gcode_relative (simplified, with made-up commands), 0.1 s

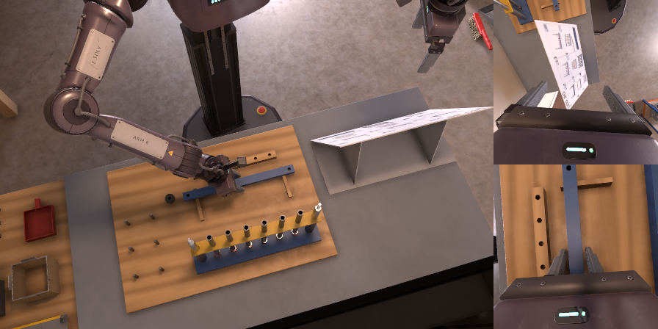R 411 -147 34, 9 41 -91, 98 -20 0, 37. L 464 299 475, 0 0 -100, -86 50 0, 110. Base. Camera 831 -284 1216, -36 15 -92, 45 89 -3

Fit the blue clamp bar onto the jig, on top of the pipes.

T1 G91 G1 X0.0 Y0.0 Z0.0 A0.0 B0.0 C0.0 S0.4
